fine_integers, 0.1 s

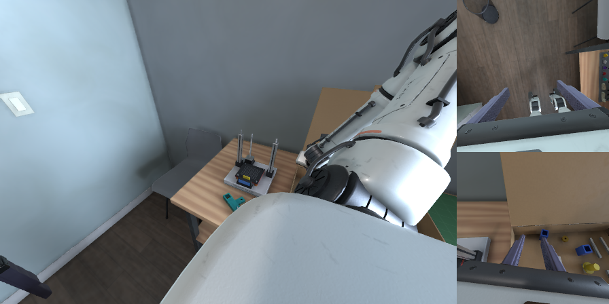R 34 -705 142, -11 -69 -71, -98 19 -3, 44. L 479 95 193, 0 0 -100, 0 -100 0, 128. Base. Head -60 34. Camera 114 -76 591, 41 -72 -57, -87 -50 0
3437,-70471,14183,15682,-19163,6704,4396,47896,9494,19272,31401,8,4,12800,0,0,0,-10513,6011

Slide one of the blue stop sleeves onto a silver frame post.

152,-73605,12549,15614,-20031,5790,4396,47906,9470,19209,31412,6,0,12800,-18,-2,-1,-10492,6012
